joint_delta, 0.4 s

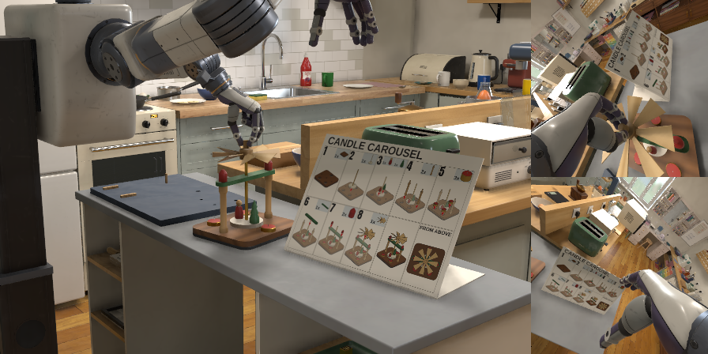R joints 23 101 13 119 99 -84 31, 409 -395 506, 0 0 -100, 100 0 0, 96, tips 15 -12 123, 21 106 124, 4 106 125, -13 107 122, -28 104 102. L joints 74 37 -81 119 53 -65 43, 490 17 241, 3 -2 -100, -74 67 -3, 7, tips 15 -34 124, 24 -56 125, 6 -55 125, -10 -43 56, -22 -42 51. Torso joints 842. Base. Camera -543 -1424 563, 59 78 -23, 80 -60 0

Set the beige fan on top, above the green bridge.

L500500500500500500500505t500504500i500497500m500497500r500500500l500500500 B500500500
